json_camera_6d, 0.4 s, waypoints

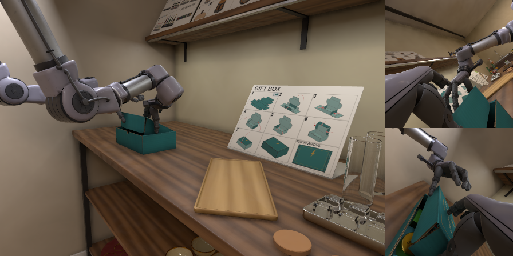R -165 -20 986, -16 82 54, -45 -55 70, 91, tips 14 -4 124, 25 98 126, 5 107 125, -16 107 121, -40 102 103. L -257 -77 1020, 72 67 -19, -57 72 39, 96, tips 19 14 123, 26 -102 126, 5 -107 126, -16 -106 122, -40 -103 103. Base. Camera 266, 1 -98 -18
{"right": {"position": [-0.165, -0.020, 0.986], "rotation": [-0.877, 0.132, -0.462, -0.452, -0.553, 0.700], "gripper": 0.091, "thumb": [0.014, -0.004, 0.124], "index": [0.025, 0.098, 0.126], "middle": [0.005, 0.107, 0.125], "ring": [-0.016, 0.107, 0.121], "little": [-0.040, 0.102, 0.103]}, "left": {"position": [-0.257, -0.077, 1.020], "rotation": [-0.400, 0.168, -0.901, -0.570, 0.724, 0.388], "gripper": 0.096, "thumb": [0.019, 0.014, 0.123], "index": [0.026, -0.102, 0.126], "middle": [0.005, -0.107, 0.126], "ring": [-0.016, -0.106, 0.122], "little": [-0.040, -0.103, 0.103]}, "base": [0.000, 0.000, 0.000]}

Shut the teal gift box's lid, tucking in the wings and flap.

{"right": {"position": [-0.171, 0.001, 0.993], "rotation": [-0.879, 0.124, -0.461, -0.467, -0.416, 0.780], "gripper": 0.093, "thumb": [0.021, -0.008, 0.123], "index": [0.024, 0.091, 0.127], "middle": [0.005, 0.106, 0.125], "ring": [-0.016, 0.106, 0.122], "little": [-0.040, 0.101, 0.104]}, "left": {"position": [-0.267, -0.056, 1.017], "rotation": [-0.400, 0.174, -0.900, -0.568, 0.724, 0.393], "gripper": 0.096, "thumb": [0.012, 0.011, 0.124], "index": [0.026, -0.106, 0.124], "middle": [0.005, -0.107, 0.126], "ring": [-0.016, -0.107, 0.122], "little": [-0.040, -0.103, 0.103]}, "base": [0.000, 0.000, 0.000]}
